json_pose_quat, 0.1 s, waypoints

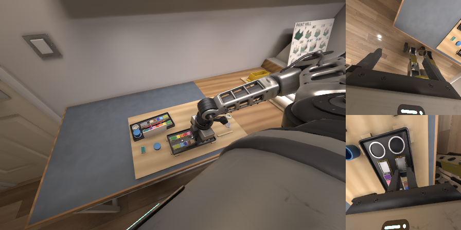R 259 -294 37, 0 0 -100, -97 25 0, 18. L 300 300 321, 0 0 -100, 0 -100 0, 110. Base. Head -34 50. Camera 104 -43 534, 53 -36 -77, -56 -83 0
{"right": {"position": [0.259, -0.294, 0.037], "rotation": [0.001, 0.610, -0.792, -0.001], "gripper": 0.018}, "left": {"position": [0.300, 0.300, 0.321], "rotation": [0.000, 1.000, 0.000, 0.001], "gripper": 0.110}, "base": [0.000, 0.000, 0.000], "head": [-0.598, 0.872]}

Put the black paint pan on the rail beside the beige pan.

{"right": {"position": [0.259, -0.294, 0.034], "gripper": 0.000}, "head": [-0.586, 0.870]}
